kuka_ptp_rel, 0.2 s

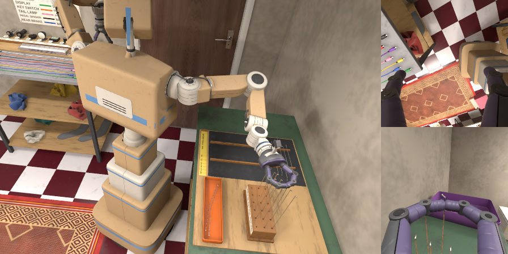R joints 96 44 106 120 -22 -24 7, -197 -760 351, -74 -67 0, -67 74 0, 0, tips 0 -6 129, 0 6 130. L joints -24 133 19 101 -69 35 -146, 348 468 244, 0 0 -100, -1 -100 0, 126, tips 0 75 146, 0 -74 147. Torso joints 541. Base. Camera -798 -649 1030, 68 28 -68, 46 -88 9

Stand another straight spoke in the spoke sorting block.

R: PTP_REL {A1 -3.13, A2 0.94, A3 5.91, A4 -1.25, A5 -3.77, A6 1.03, A7 3.52}
